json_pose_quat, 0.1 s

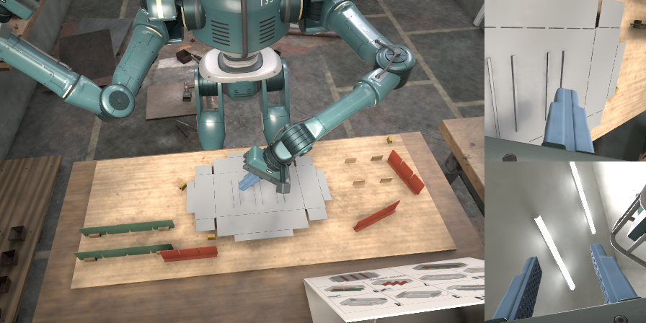R 268 -396 584, -16 79 59, -14 57 -81, 50. L 489 -37 85, 0 -60 -80, -15 -79 60, 0. Base. Camera 979 -67 833, -60 3 -80, 9 100 -2
{"right": {"position": [0.268, -0.396, 0.584], "rotation": [0.885, -0.453, -0.039, 0.098], "gripper": 0.050}, "left": {"position": [0.489, -0.037, 0.085], "rotation": [0.317, 0.946, -0.070, 0.022], "gripper": 0.000}, "base": [0.000, 0.000, 0.000]}

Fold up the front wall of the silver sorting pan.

{"right": {"position": [0.314, -0.341, 0.568], "rotation": [0.843, -0.535, 0.053, 0.002]}}
